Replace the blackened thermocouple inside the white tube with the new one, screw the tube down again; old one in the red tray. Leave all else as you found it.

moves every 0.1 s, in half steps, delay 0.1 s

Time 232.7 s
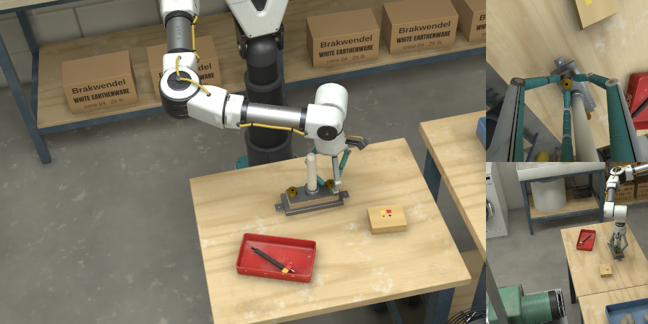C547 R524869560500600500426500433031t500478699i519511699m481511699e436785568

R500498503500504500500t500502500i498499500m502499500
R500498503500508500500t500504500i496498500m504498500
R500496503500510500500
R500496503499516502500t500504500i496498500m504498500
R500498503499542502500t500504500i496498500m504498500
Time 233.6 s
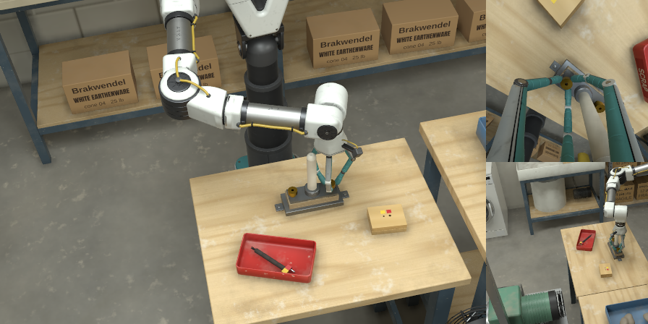C547 R524868560500600499403500476020t500483699i514506699m487511699e436786568

R502498501500612500500t500519493i474490489m521480489
R502496501500580500500i473492489m518479490
Ri472494489m516478490
Ri472495489m516476490
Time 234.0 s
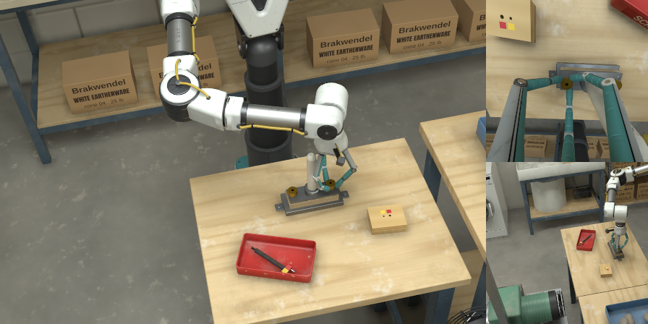C547 R524869560500600499406500533019t500484698i514503698m489513699e436789569

R502496504500504500500i474497490m517474489
hold
Ri474499491m516472489
R504496505500498500500t500509497i487498496m510488496
R504496505500492500500t500499500i500499500m501500500
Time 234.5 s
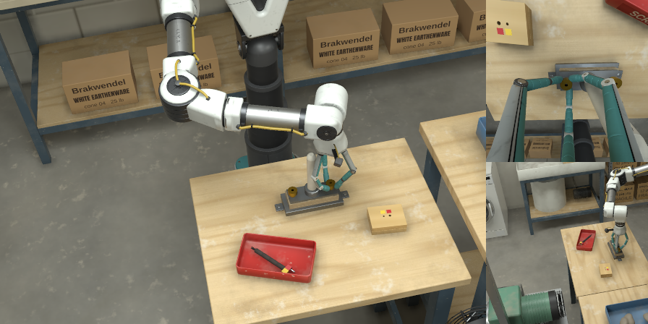C547 R524869560500600500407500536019t500484698i513503698m489513699e436789569

R504496505500472500500i501500500m499500500
R502498504500438500500t500499500i501501500m498500500
R502498504500408500500t500498500m498500500
R500498503500390500500t500498500i500501499m498501500
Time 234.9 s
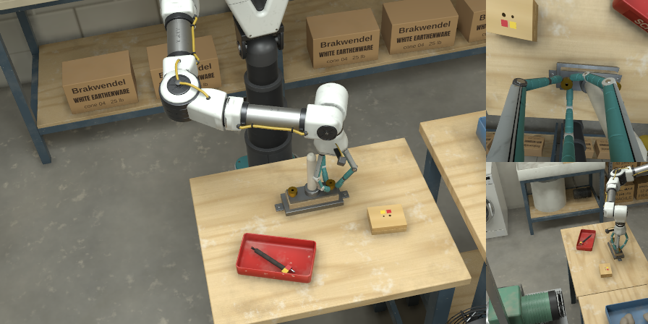C547 R524868560500600500402500521024t500482699i517504699m487514699e436788568

R500498503499384502500i500500499
R500498503499380502500t500501500
R500498503500402500500t500501500
R502498501500440500500
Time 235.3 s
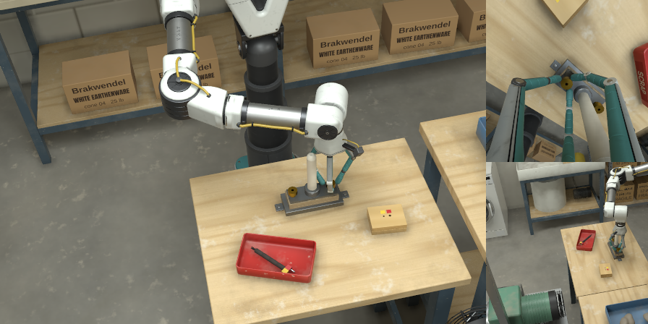C547 R524868560500600499415500448027t500480699i518506698m486515699e436785568

R502498501500474500500
hold
hold
hold
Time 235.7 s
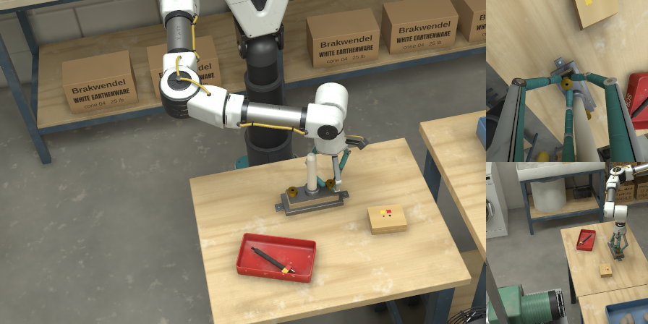C547 R524868560500600500426500433026t500481699i518506698m485515699e436785568

R500498503500504500500t500500501i498503501m499494500
R500498503500508500500t500503501i496502501m501493500
R500498503500510500500
R500498503500516500500t500501500i500502500m499499500
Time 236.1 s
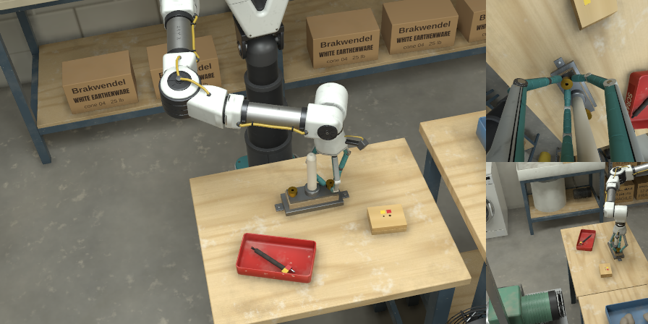C547 R524868560500600500424500435024t500481700i516508699m484510699e436785568

R500498503500542500500t500507498i491496497m509494497
R500498503500574500500t500515494i481489492m519489492
R502498501500600500500t500521492i474484489m526486489
R502498501500614500500i474486489m523486490
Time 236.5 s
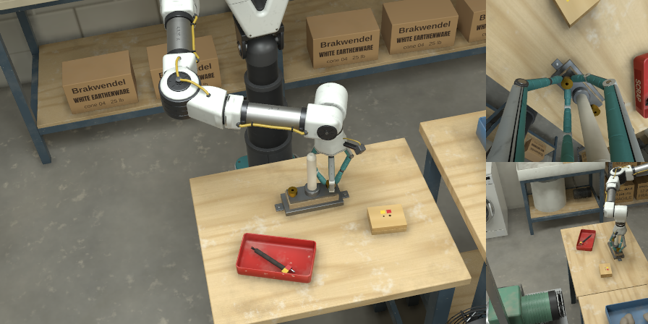C547 R524868561500600500408500460020t500483699i516506699m488510699e436786568

R502498501500618500500t500519493i472489489m520483490
R500498500500612500500i471493489m517480491
R500496503500578500500t500515495i476500492m512478492
R499496504499542502500t500517494i474502491m512473491
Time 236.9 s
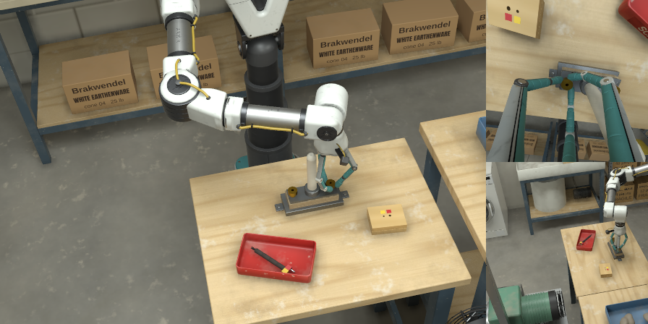C547 R524869560500600500403500525019t500484698i514499698m493516698e436788568

Rt500519493i475505492m512470490
Ri475507492m512468489
Ri475508493m511467489
R502498504500500500500i475509493m510466489
Ri475511493m511466489
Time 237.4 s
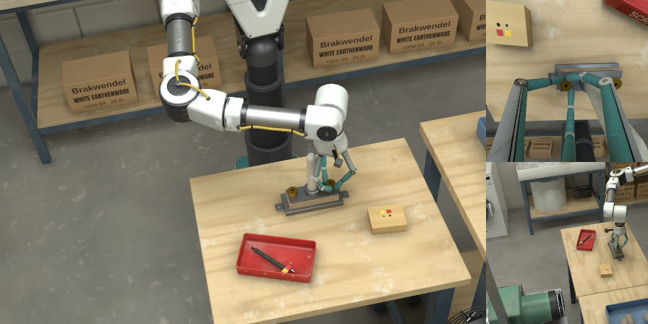C547 R524869560500600500407500537017t500485698i512498697m492515698e436789568

hold
R502496507
hold
Rt501516494i481504494m516473490
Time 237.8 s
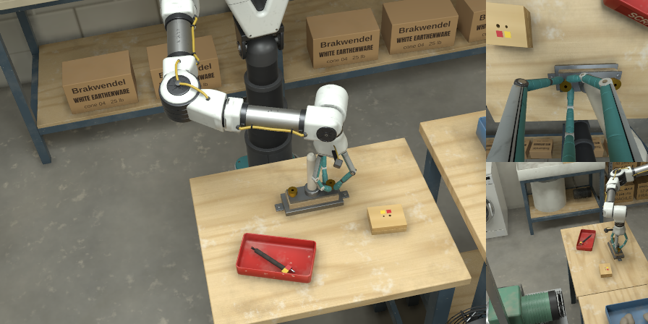C547 R524869559500600500407500537016t500485698i510499697m490515698e436789569

Rt500508498i492497498m508490497
R506498509t500502500i502493500m500502500
R507498510t500501500i502495500m499502500
R508496513t500500499i502495499m498502500
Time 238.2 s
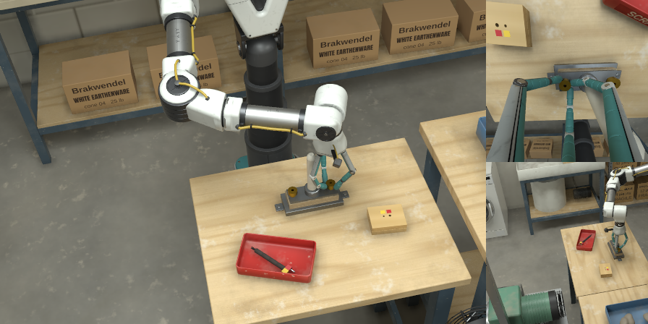C547 R523868560500600500407500537019t500482699i507510698m491515698e436789569

R506486512500482500500t500500499i502495499m497501500
R504472511500460500500t500498499i503495499m496502500
R504460508500442500500t500491500i513500500m489502501
R504454505500434500500t500485501i517504500m487501501
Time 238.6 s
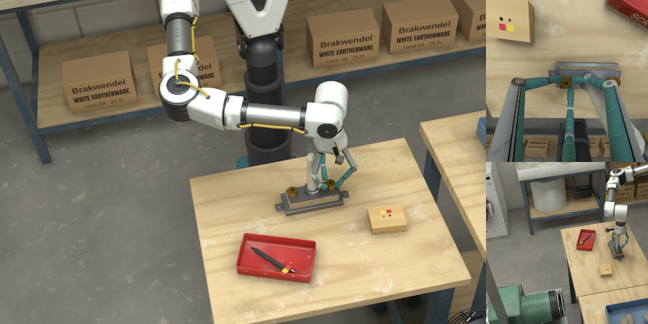C547 R524867561500600500404500529026t500480698i514509699m487517698e436788568

R504446505500436500500t500491501i513507501m489499501
R502436504500442500500i504506501
R502414504500460500500m498499500
R500392503m499499500
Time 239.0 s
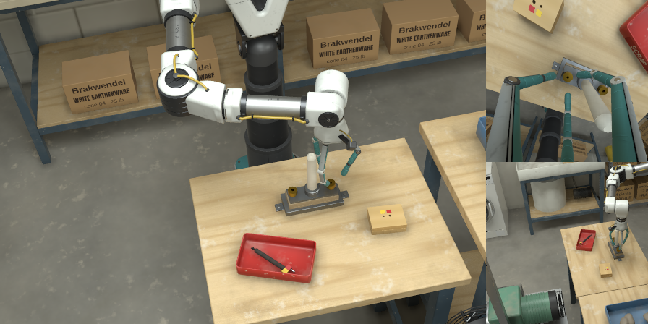C547 R524858561500600499400500491050t500468699i529514699m474517700e436782567

R499376504500492500500
R498372509496496499500
R497388518481492496500
R493412525460488490500
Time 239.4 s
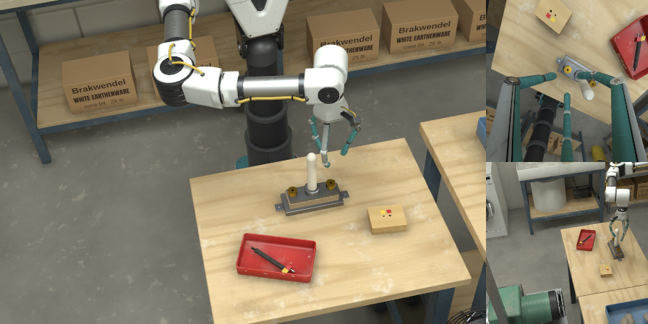C547 R524839562501600499402500482050t500468699i528515699m473516700e435772566

R491434531445484486500
R490446533439480484500
R490454533439480484500
R490460533440480483500
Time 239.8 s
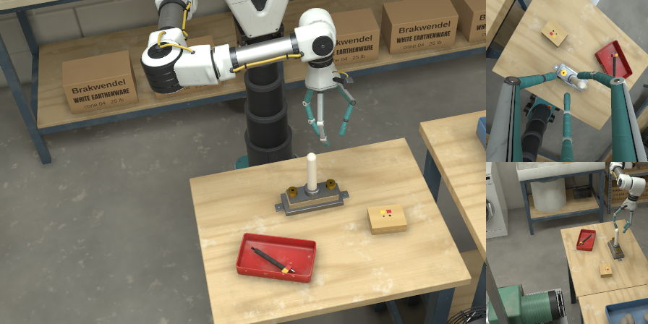C547 R523825564509595472404501473050t500468699i528515699m473516700e430762566

R493470525455484486500
R498482516473490492500
hold
hold
